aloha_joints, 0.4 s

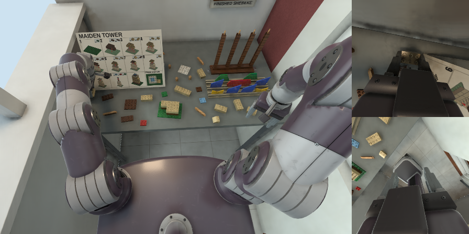R joints 35 -10 36 117 0 37 0, 281 -341 220, 1 -1 -100, -58 -82 0, 71. L joints 18 68 11 48 -23 49 86, 582 428 54, 1 31 -95, 100 0 1, 46. Torso joints 688. Base. Camera 7 -3 785, 47 -3 -88, -6 -100 0
[0.317, 1.192, 0.195, 0.834, -0.397, 0.853, 1.508, 0.49, 0.612, -0.183, 0.626, 2.035, 0.005, 0.651, -0.001, 0.75, 0.688, 0.000, 0.000, 0.000]

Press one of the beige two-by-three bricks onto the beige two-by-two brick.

[0.174, 0.856, 0.389, 1.186, -0.488, 0.615, 1.467, 0.39, 0.612, -0.183, 0.626, 2.035, 0.006, 0.651, -0.002, 0.75, 0.688, 0.000, 0.000, 0.000]
